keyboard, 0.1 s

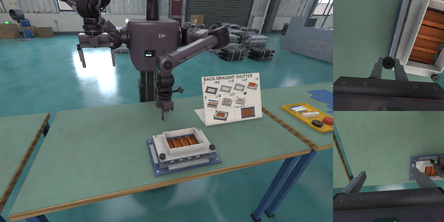R -284 237 734, 0 100 0, 96 0 26, 110. L 4 512 730, 0 100 1, 38 1 -92, 26. Base. Camera 1449, 2 54 84, 100 -3 0

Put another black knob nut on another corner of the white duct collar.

L> a13 f2 s15 x26
